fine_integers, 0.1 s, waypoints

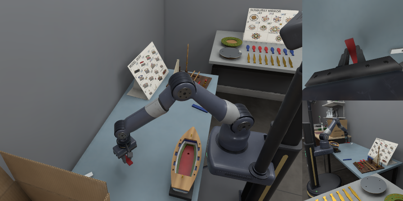R 575 212 831, 1 0 -100, 56 83 1, 23. Base. Camera 237 832 1788, 23 -74 -64, -97 -26 -4
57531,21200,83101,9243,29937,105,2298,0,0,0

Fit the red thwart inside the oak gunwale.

51546,21103,85411,7672,30416,-37,19,-17,35,-1
